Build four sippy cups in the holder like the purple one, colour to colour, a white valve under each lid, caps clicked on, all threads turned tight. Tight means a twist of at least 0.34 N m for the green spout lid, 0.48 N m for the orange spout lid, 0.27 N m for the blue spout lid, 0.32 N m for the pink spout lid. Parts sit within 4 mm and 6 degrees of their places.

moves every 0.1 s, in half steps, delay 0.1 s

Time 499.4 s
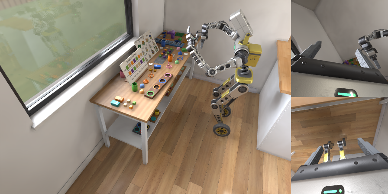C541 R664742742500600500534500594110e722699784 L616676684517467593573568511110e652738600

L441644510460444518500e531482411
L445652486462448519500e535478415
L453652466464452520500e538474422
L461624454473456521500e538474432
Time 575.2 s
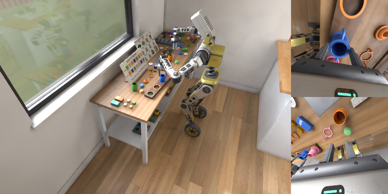C541 R588754748497597477571518568034e654715790 L547780644501600501411501545063e570735576

L500510500
L500510500
hold
L500502500
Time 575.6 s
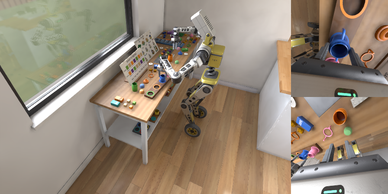C541 R588754748497597477571518568034e654715790 L547782644501600500411501545063e570735576

hold
hold
L500500500500500500513
hold
hold
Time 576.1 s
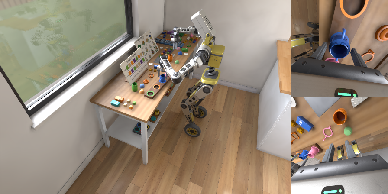C541 R588754748497597477571518568034e654715790 L547782644501600501411501545076e570735576

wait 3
L500474500
L501450503
L494434520500510504500
L487432544496522510500e464478546
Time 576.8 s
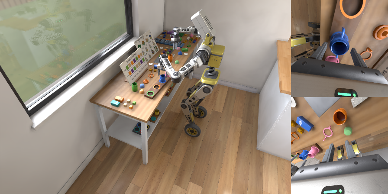C541 R588754748497597477571518568034e654715790 L547777644501600501411501545076e569734576

L480452573495536516500e453468567
L476478594494546520460e453472581
L473492602493550522460e460486593
L472496603492552523471e469494594
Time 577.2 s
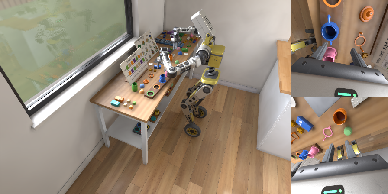C541 R588755748497597477571518568034e654715790 L543766659490599499426493566061e560729591

L472502603492552523500e477494592
L472508603493552522500
L474514604495552523500
L474520604495550523500
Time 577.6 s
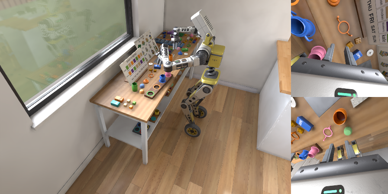C541 R588754748497597477571518568034e654714790 L537766682473596500459489590032e555727611

L475524603495550523500
L475528603493550522500
L475530603493550522500
L475532603496550521500e513502565
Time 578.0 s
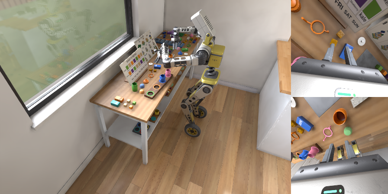C541 R588754748497597477571518568034e654714790 L530772708457590509503491600032e556728632

L478532598496548521500
L480530591495544518500
L485528571496534514500
L489520547498524511500
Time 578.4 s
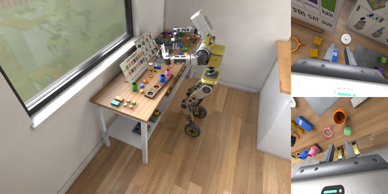C541 R588754748497597477571518568034e654714790 L526778726450584521534498594032e559729643

L493512522501512506500
L498504506502504501500
hold
hold
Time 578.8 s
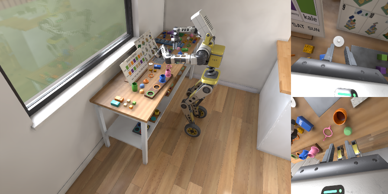C541 R588754747497597477571518568034e654714790 L525780733448582526545500589032e561730647

hold
L488520504
L476538511
L469550516501500498500
L468552517
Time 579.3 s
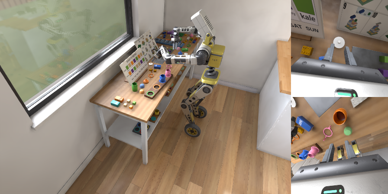C541 R588755748497597477571518568034e655714790 L521786735449582526545500589032e563733651

L473546513
L480530509
L490514505
hold
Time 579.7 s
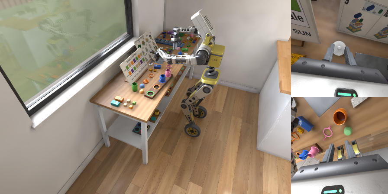C541 R588755748497597477571518568034e654714790 L516794737449582526545499589032e567736655

hold
L500500500500500500468
hold
hold
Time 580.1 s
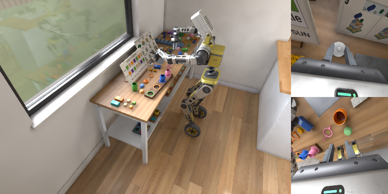C541 R588754748497597477571518568034e654714790 L516795737449582526545499589021e567736656

hold
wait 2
L500476500
L503446499e484472492
L511422493e475460479
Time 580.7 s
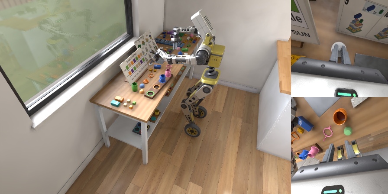C541 R588755748497597477571518568034e654714790 L516791737449582526545499589011e565733655

L523412482500502500500e469456464
L531418458500512500500
L533434433498524499500
L530452415498534499500
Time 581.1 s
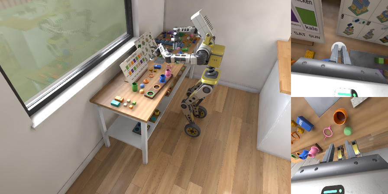C541 R588754748497597477571519568034e655714790 L520775733450582528548499588011e559727646

L527462408501538498500
L528468404501540498500
L529470402498542499500e499480371
L528478400498544499500
